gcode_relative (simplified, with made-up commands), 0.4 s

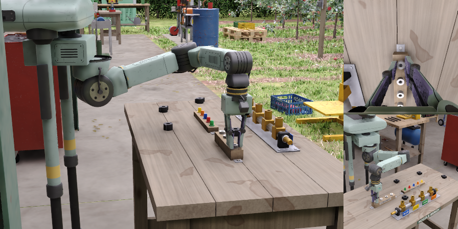R 686 -191 54, -1 0 -100, -99 -16 1, 19. Base. Camera 473 -1619 518, 1 97 -26, 100 -1 -1

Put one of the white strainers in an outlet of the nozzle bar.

G91 G1 X5.3 Y3.5 Z38.6 A0.0 B0.0 C0.0 S13.6
